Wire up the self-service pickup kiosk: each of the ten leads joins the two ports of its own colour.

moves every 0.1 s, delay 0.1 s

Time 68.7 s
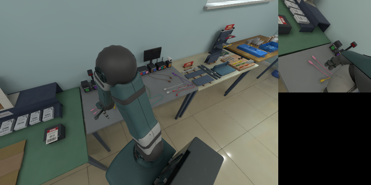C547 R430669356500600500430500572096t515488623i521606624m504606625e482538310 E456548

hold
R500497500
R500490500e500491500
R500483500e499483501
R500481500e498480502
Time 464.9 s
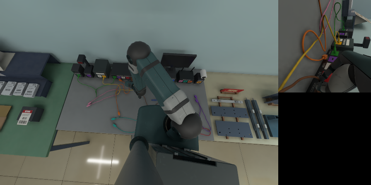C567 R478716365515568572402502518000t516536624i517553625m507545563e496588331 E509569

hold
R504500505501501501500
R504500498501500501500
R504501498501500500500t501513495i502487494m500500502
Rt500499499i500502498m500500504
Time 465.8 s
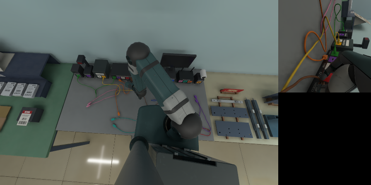C567 R478716363513567573401502517010t515529624i516564625m506544570e495589330 E509569

Ri500501500m500500502
R501500500i500499500m500500502
R501500500m500500502
R501500500
R500498498m500500502
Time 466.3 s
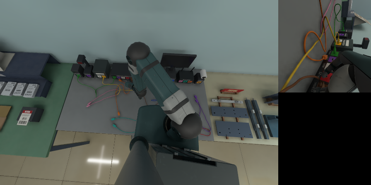C567 R478716363514567573401502517016t515525624i515568625m507544572e495589330 E509569

R500495495
R499493493500499500500
R499491491500498500500
R498489487500498500500
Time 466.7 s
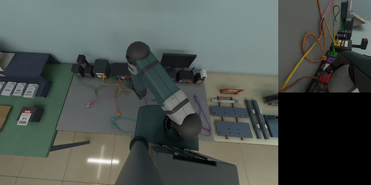C567 R478714362513567573401501516016t515525624i515568625m507544574e495588329 E509569

R498486485500497500500
R498486484500497500500
R498487486500497500500
R498489488
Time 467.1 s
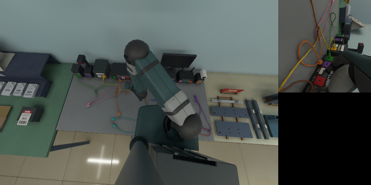C567 R477709356510567573401502513016t515525624i515568625m507544574e493583326 E509569

R499490490500498500500
R500494493
hold
hold
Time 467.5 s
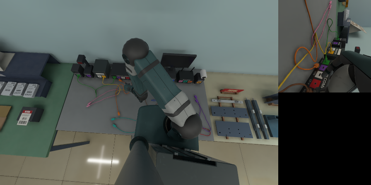C567 R476705352508567573400502510016t515525624i515568625m507544574e492579324 E509569

hold
Rt500499501i499502501
Rt500491502i499511502
Rt500478502i499522501
Rt500469499i500531498
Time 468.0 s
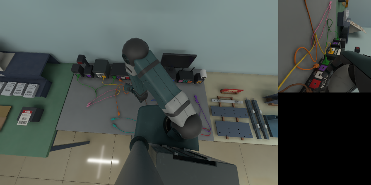C567 R476705352508567573400502510020t515523625i515572627m507544574e492579324 E509569

Rt500472497i501524497
Ri501515497
Rt501493498
hold
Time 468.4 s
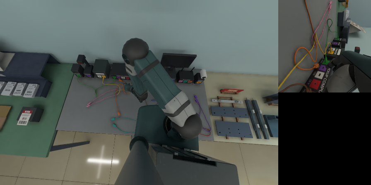C567 R476705352508567573400502510069t515490624i515603624m507544574e492579324 E509569

hold
Rt500499500
hold
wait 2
R488498495495502505500t500505502i500490502
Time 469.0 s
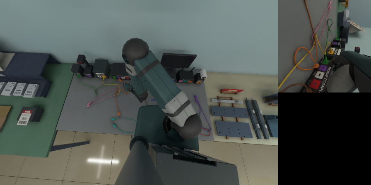C567 R476705352508567573400502510072t515488623i515606624m507544574e492579324 E509569

R476497490490504511500t500512501i500483499
R470496487487505513500i500484497
R468496487486506513500t500512500i500487488
R465495486485507514500i501488484
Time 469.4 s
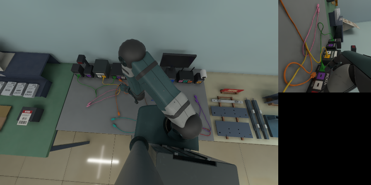C567 R467705348502577563402490516052t515499626i515587622m507544574e490577320 E509569

R461496483483507515500t500503498i501490488
R458496482481508515500t500506493i501490494
R457497482480509515500t500511485i501491499
R458498482480509515500t501511484i501495500
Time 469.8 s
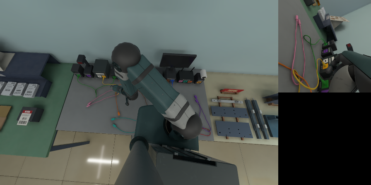C567 R451703341491590543408476531036t516508621i516573608m507544574e485574313 E509569

R460499482481509514500t501509489i501496500
R469499486485507510500t501509495
R480500490490505507500t501510498i500498500
R486500493493503505500t500503499
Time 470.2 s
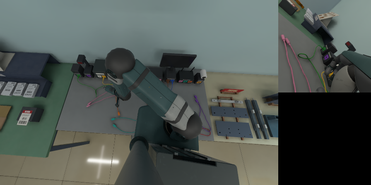C567 R436703334479595523417470548020t517521607i518567608m507544574e481573307 E509569

R487500494493503504500t500501500
R477501490488506507500t500502500
R466502485483509510500t500501500i500499500
R460504483480510511500t500502499i500497499m500500499
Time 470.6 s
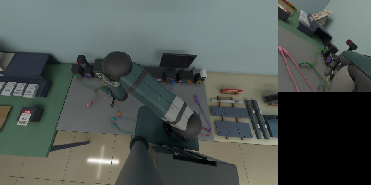C567 R430703331473595513422470556016t517525607i517567608m507544574e478574305 E509569

R458506482479511511500t500502500i500500499m499500500
R459508482479511510500i500501500
R462509484480511509500
R474507489486507507500
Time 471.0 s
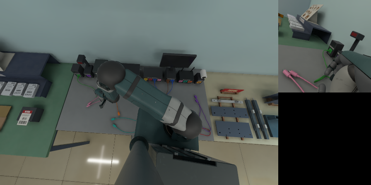C567 R410706322458590488438481576013t517527606i517567607m506544574e473580300 E509569

R486504493493504504500
R490503495494503503500
R486506493492504503500
R477511490488507505500
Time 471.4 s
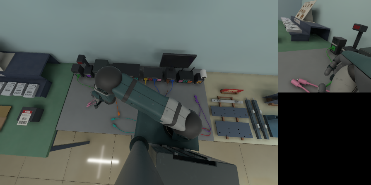C567 R403708319451585480445488582013t517527606i517567608m506544574e469584297 E509569

R472515488485508506500
R477517491488507505500
R487517494493504503500
R495514498
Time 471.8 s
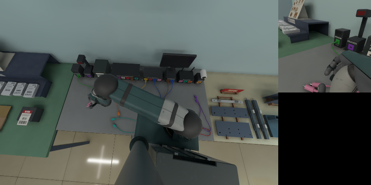C567 R393714315444577471453499588013t517527606i517567608m506544574e466592295 E509569

R499511500
R500506500500500500500
hold
hold
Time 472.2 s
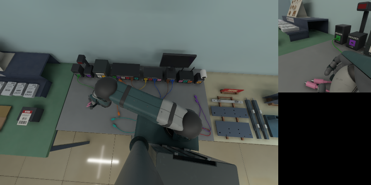C567 R392718314443577470454500589013t517527606i517567608m506544574e465597295 E509569

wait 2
R495501498
R491503494500499500500
R488504492500498500500
R489504492500498500500
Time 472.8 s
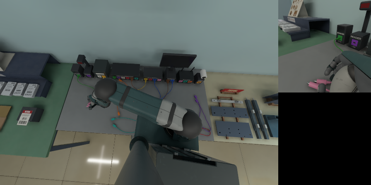C567 R390719313443577470453500588013t517527606i517567608m506544574e464598294 E509569

R489504493500498500500
R489504493500498500500
R489504493500498500500
R489506493500498500500
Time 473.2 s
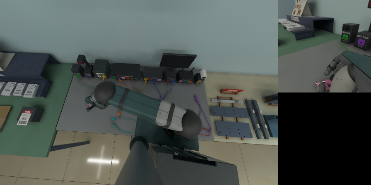C567 R385721310444577468450500587013t517527606i517567608m506544574e463601292 E509569

R491508494
R492509495500499500500
R495509497
R498508499
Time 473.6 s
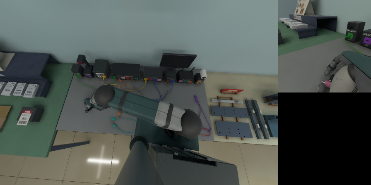C567 R381724307445577467449500586013t517527606i517567608m506544574e462605290 E509569

R500507500
R501506499
R503506498500500500500m501500501
R504506496
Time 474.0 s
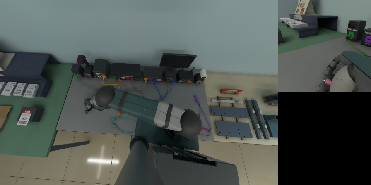C567 R381726308445577467448500586013t517527606i517567608m506544573e461608290 E509569

R505506495
R505506493499500500500m500500502
R504507493
R504507494m500500503
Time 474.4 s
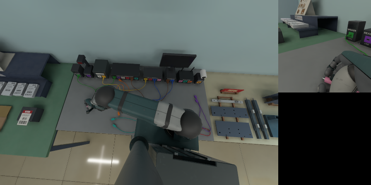C567 R382726307445577467448499585013t517528606i517567608m506543573e461607290 E509569

R506507496
R509507498
R511507500498502499500
R511508501t501505500i501495500
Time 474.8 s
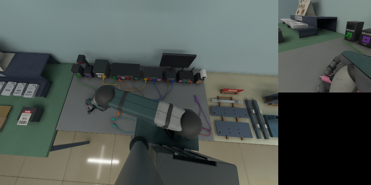C567 R385726307444577468448498585012t517528606i518567608m506543574e461606291 E509569

R508508500i500495500m500501500
Ri500495500
Ri500496501
Rt500501500i500495501m500500501
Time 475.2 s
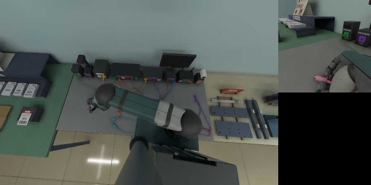C567 R387726309444577469449498586006t518532607i518562608m506544573e462606292 E509569

Rt500502500i501495500
Rt500503500i501495500
Rt500503500i501495500
Rt500499499i500499499
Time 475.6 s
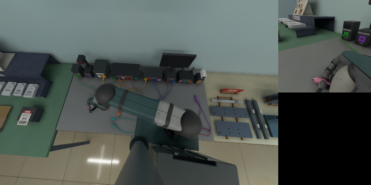C567 R387726309444577469449498586001t518534607i519557609m506544573e462606292 E509569

Rt500503497i500496497m501500500
Rt501507495i501493495m501500497
Rt501510495i501491495
Ri502491495m500500497
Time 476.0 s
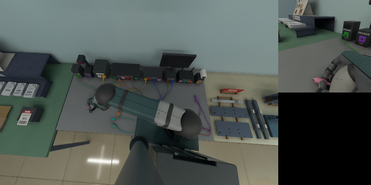C567 R387726309444577469449498586002t518534606i519556608m506544571e462606292 E509569

Rt501511495i502490495m500500497
Rt501511494m500500497
Rm500500497
hold
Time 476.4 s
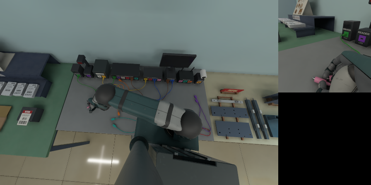C567 R387726309444577468449499586002t518534607i519556608m506544567e462606292 E509569

Rm500500497
hold
R501505496t501513492i502488493m501501498
R501499496t501514492i502487493
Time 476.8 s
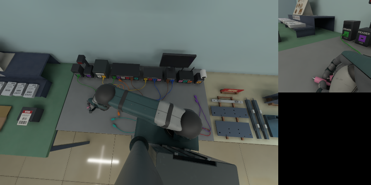C567 R387726308444577468449499586002t518534607i519556608m506544564e462606291 E509569

R501490497t502515491i502487492
R503478500499501500500t502515492
R508466504t503512493i501489493
R516458509500503500500t502508496i501492496
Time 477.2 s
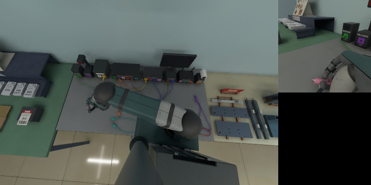C567 R389720308444577468450500587002t517534607i519556609m507545563e463601291 E509569

R519458511499504500500i502493496
R514473508t501509495i502492495
R508486504500501500500t501511494i502491494
R508485505500501500500i501490494
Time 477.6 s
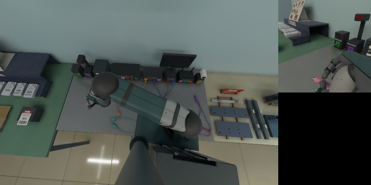C567 R394706312443577470453500589002t518534607i520556609m507545563e467585293 E509569

R513474509500502500500t501507496i500494496
R521463514500504500500
R525456517500505500500
R524455517500505500500t500508496i501492496
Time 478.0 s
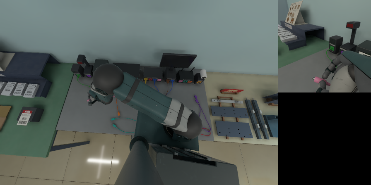C567 R401695316442576472457500590002t518534607i519556608m507545563e472576294 E509569

R520462514500504500500t501510495i502491495
R512478508t501511494i502490494
R506488505500501500500t500508496i501493496
R508482507500502500500t499501502i499501502m499498512
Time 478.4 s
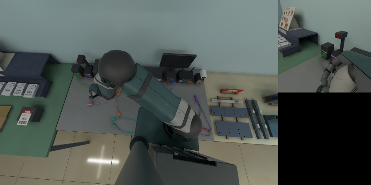C567 R408682321440576475462500592000t518539604i520550605m507545563e481562294 E509569

R516468511500503500500t499502502
R522455514500505500500t500503502
R521457513500504500500t500501499i500498499m500501502
R512474508t501502498i501496498m500500497
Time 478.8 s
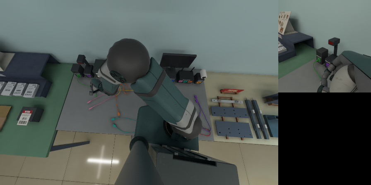C567 R414668326439576478467500594000t517540607i519552608m506543574e489552293 E509569

Ri500497499
Rm500500497
R499502499t500502499m500500498
R497509496500499500500t500498500i500502500m500500499
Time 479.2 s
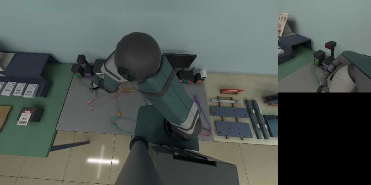C567 R416664327439577479468500595000t518540606i519551608m506543571e495547291 E509569

R493520493500498500500t500492501i499510500m500500502
R488532489500496499500t500489501i498515500
R485540487500496499500t499490500m500500502
R484545484500495499500t500494500m500500502
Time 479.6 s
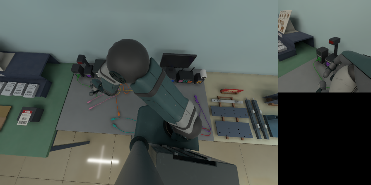C567 R413673324441577477464500593007t518531607i518563608m506543572e489552293 E509569

R484545484501495499500m500500502
R489530489t500499500
R495514495500499500500
R495514495500499500500
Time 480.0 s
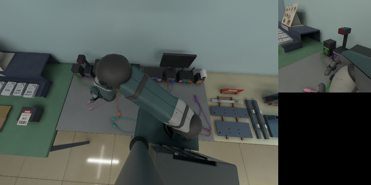C567 R408688319443578474459500591013t517527607i517567608m506543574e479566294 E509569

R491527490500497500500
R485539486500496499500
R484541486500496499500
R491527491
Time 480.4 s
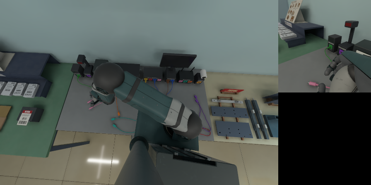C567 R403700314445578472455501589013t517527606i517567608m506543574e473575294 E509569

R497512495501499500500
R496514496501498500500
R493524493
R493527494500498500500
